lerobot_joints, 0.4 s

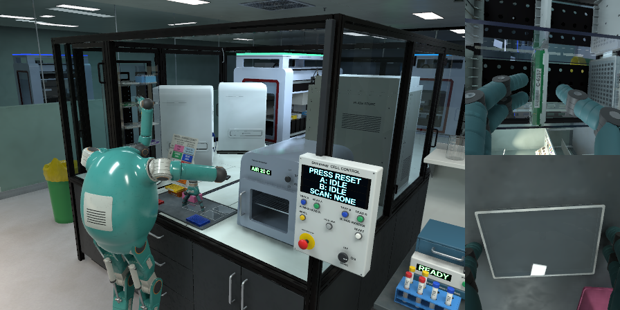R joints 64 60 -71 110 74 -78 -15, 401 -212 20, 0 1 -100, 20 98 1, 126, tips 0 -78 144, 12 77 145, -12 77 145. L joints 95 -4 12 93 -72 -99 8, 514 255 648, 63 76 -13, -4 -13 -99, 30, tips 0 24 145, 12 -24 147, -12 -23 147. Torso joints 486. Base. Camera -1442 -1201 938, 90 35 -26, 37 -93 1
{"right_j1.pos": 63.7, "right_j2.pos": 60.2, "right_j3.pos": -70.5, "right_j4.pos": 110.1, "right_j5.pos": 74.1, "right_j6.pos": -78.4, "right_j7.pos": -14.9, "right_grip.pos": 100, "right_thumb_x.pos": 0.0, "right_thumb_y.pos": -77.7, "right_thumb_z.pos": 144.0, "right_index_x.pos": 11.5, "right_index_y.pos": 76.9, "right_index_z.pos": 144.9, "right_middle_x.pos": -11.5, "right_middle_y.pos": 76.8, "right_middle_z.pos": 145.3, "left_j1.pos": 95.5, "left_j2.pos": -4.1, "left_j3.pos": 11.8, "left_j4.pos": 93.4, "left_j5.pos": -72.0, "left_j6.pos": -99.3, "left_j7.pos": 8.2, "left_grip.pos": 24, "left_thumb_x.pos": 0.0, "left_thumb_y.pos": 23.9, "left_thumb_z.pos": 145.5, "left_index_x.pos": 11.5, "left_index_y.pos": -23.9, "left_index_z.pos": 146.8, "left_middle_x.pos": -11.5, "left_middle_y.pos": -23.4, "left_middle_z.pos": 146.6, "t1.pos": 486.1, "forward.pos": 0.0, "left.pos": 0.0, "turn_left.pos": 0.0}

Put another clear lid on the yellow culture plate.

{"right_j1.pos": 63.5, "right_j2.pos": 60.0, "right_j3.pos": -70.6, "right_j4.pos": 109.8, "right_j5.pos": 73.8, "right_j6.pos": -78.1, "right_j7.pos": -15.0, "right_grip.pos": 100, "right_thumb_x.pos": 0.0, "right_thumb_y.pos": -71.8, "right_thumb_z.pos": 145.9, "right_index_x.pos": 11.5, "right_index_y.pos": 72.9, "right_index_z.pos": 146.9, "right_middle_x.pos": -11.5, "right_middle_y.pos": 70.8, "right_middle_z.pos": 147.3, "left_j1.pos": 95.5, "left_j2.pos": -5.0, "left_j3.pos": 11.7, "left_j4.pos": 94.9, "left_j5.pos": -71.2, "left_j6.pos": -99.7, "left_j7.pos": 6.9, "left_grip.pos": 24, "left_thumb_x.pos": 0.0, "left_thumb_y.pos": 23.7, "left_thumb_z.pos": 145.4, "left_index_x.pos": 11.5, "left_index_y.pos": -23.8, "left_index_z.pos": 146.8, "left_middle_x.pos": -11.5, "left_middle_y.pos": -24.1, "left_middle_z.pos": 146.6, "t1.pos": 486.1, "forward.pos": -0.1, "left.pos": 0.2, "turn_left.pos": 0.0}
